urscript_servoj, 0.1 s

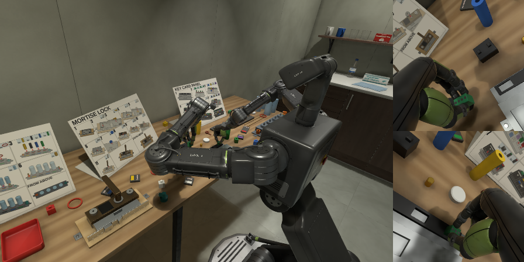R joints 101 41 -119 120 48 -66 94, 462 -146 41, -4 -3 -100, 100 -1 -4, 1, tips 16 36 123, 16 59 124, 7 46 63, -10 43 56, -22 41 51. L joints 77 34 -67 113 61 -100 69, 459 100 140, -21 0 -98, -98 1 21, 9, tips 15 -34 124, 24 -57 125, 6 -59 125, -10 -43 56, -22 -41 51. Torso joints 361. Base. Camera -158 717 703, 59 -63 -50, -70 -71 7
servoj([1.7661, 0.7136, -2.0823, 2.1002, 0.8413, -1.1505, 1.6371]) # right
rq_move(251) # right
set_thumb([0.016, 0.036, 0.123]) # right
set_index([0.016, 0.059, 0.124]) # right
set_middle([0.007, 0.046, 0.063]) # right
set_ring([-0.010, 0.043, 0.056]) # right
set_little([-0.022, 0.041, 0.051]) # right
servoj([1.3399, 0.5973, -1.1738, 1.9686, 1.0633, -1.7437, 1.2082]) # left
rq_move(232) # left
set_thumb([0.015, -0.034, 0.124]) # left
set_index([0.024, -0.057, 0.125]) # left
set_middle([0.006, -0.059, 0.125]) # left
set_ring([-0.010, -0.043, 0.056]) # left
set_little([-0.022, -0.041, 0.051]) # left
set_torso([0.361])
set_base([0.000, 0.000, 0.0000])

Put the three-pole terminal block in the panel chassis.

servoj([1.7487, 0.7096, -2.0857, 2.0907, 0.8230, -1.1451, 1.6430]) # right
rq_move(255) # right
set_thumb([0.018, 0.053, 0.117]) # right
set_index([0.019, 0.043, 0.118]) # right
set_middle([0.007, 0.045, 0.063]) # right
set_ring([-0.011, 0.044, 0.055]) # right
set_little([-0.021, 0.041, 0.051]) # right
servoj([1.3399, 0.5968, -1.1739, 1.9670, 1.0633, -1.7433, 1.2074]) # left
rq_move(255) # left
set_thumb([0.019, -0.054, 0.117]) # left
set_index([0.022, -0.046, 0.120]) # left
set_middle([0.005, -0.051, 0.122]) # left
set_ring([-0.011, -0.042, 0.056]) # left
set_little([-0.021, -0.041, 0.052]) # left
set_base([0.000, 0.000, 0.0001])
